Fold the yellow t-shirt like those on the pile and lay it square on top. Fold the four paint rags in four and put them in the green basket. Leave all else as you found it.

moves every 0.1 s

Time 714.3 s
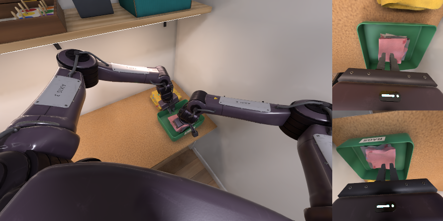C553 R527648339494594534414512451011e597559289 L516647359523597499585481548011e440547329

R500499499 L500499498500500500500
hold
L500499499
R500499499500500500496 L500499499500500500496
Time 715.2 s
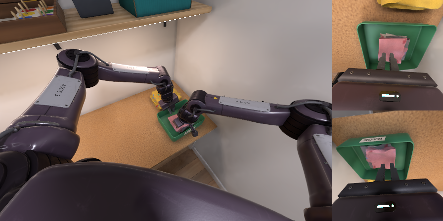C553 R527647339494594534414512451014e597559289 L516647359523597499585481548010e440547328

hold
hold
hold
hold
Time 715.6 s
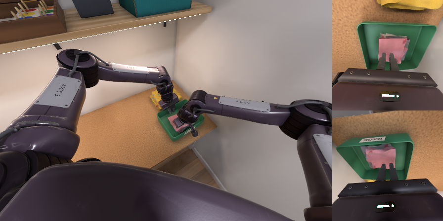C553 R527647339494594534414512451010e597559289 L516647359523597499585481548010e440547329

B498502502
B492508507
L500499498 B483517514
L497498497 B474526521
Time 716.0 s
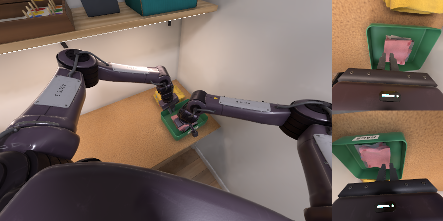C553 R526648338493594533414511451010e597559288 L515648358522598498586482548010e440547329

B466533527
R495498497 B461539531
B458542534
B456543535
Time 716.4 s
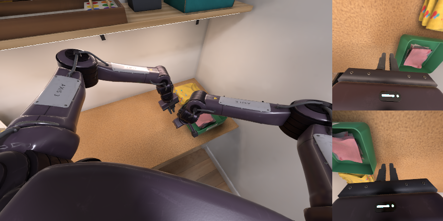C553 R527647339494594534414512451010e602559289 L516647359523597499585481548010e445547331

B456542535
B459540533
B463536530
B468531526
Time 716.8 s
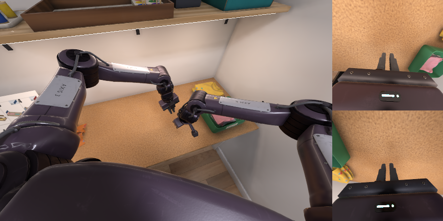C553 R528647339494594534414512451010e601559289 L517647359523597499585480548010e445547331

B475524520
B484516513
B493507506
B499504503
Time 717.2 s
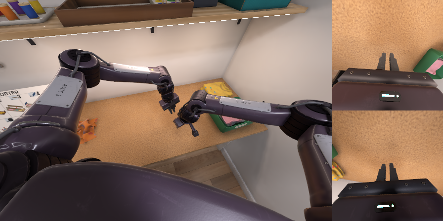C553 R529647340495594534414513451010e599559289 L518647360523597499585480548010e443547330

B499508504
B496516507
B493525511
B491533515
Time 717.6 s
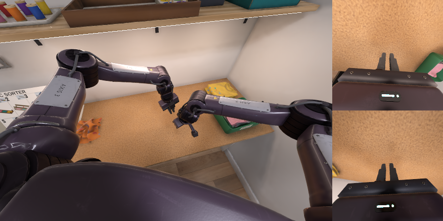C553 R526648339494594534414512451010e597559288 L515647359522598499586481548010e441547329

B490539518
B488544520
B487549522
B486553524
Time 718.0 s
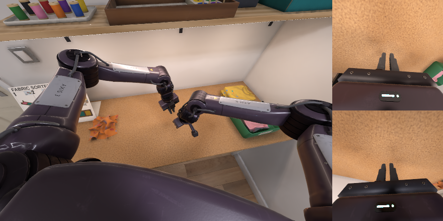C553 R527647339494594534414512451010e600559287 L516647359522597499586481548010e444547329

B485556526
B483559527
B483561528
B483561528
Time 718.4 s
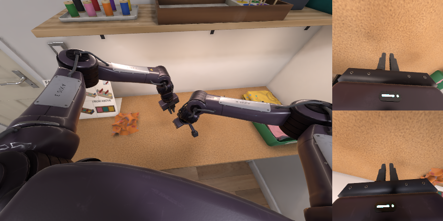C553 R527647339494594534414512451010e602559287 L516647359523597499585481548010e445547329

B483561528
B483560528
B484557527
B485554525
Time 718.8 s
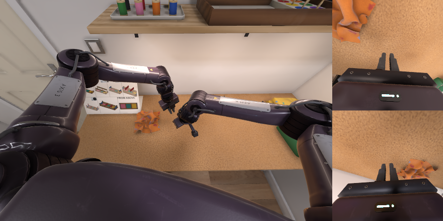C553 R528647339494594534414512451010e601559287 L516647359523597499585481548010e445547329

L501499498 B486550523
B488546521
B490540518
B491534516
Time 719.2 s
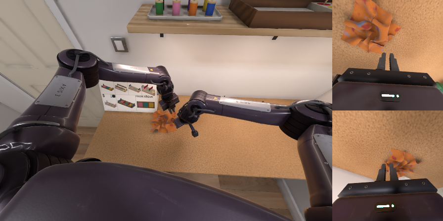C553 R528647339494594534414512451010e601559288 L517647359523597499585481548010e444547329

B492527513
B495520509
B497513505
hold
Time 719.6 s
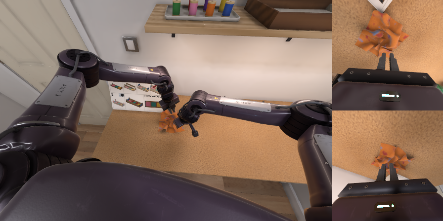C553 R528647339494594534414512451010e599559288 L517647359523597499585481548010e442547329

hold
hold
hold
hold
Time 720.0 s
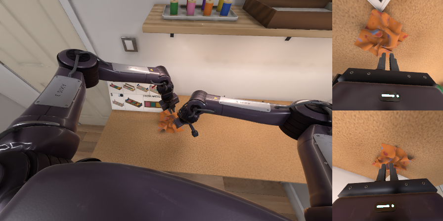C553 R527647339494594534414512451010e596559289 L516647359522597499586481548010e440547329

hold
hold
hold
hold
